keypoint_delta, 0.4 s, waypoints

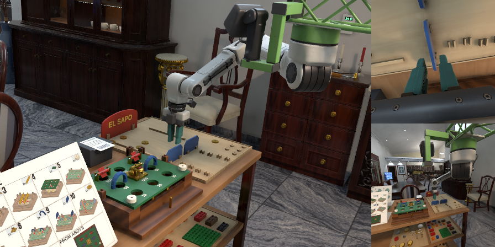R 4 613 1471, 0 100 -1, 84 0 -54, 24. Base. Camera 720, 3 35 94, 100 -8 0

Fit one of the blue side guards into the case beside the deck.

R503513510501501501501501501 B500500500
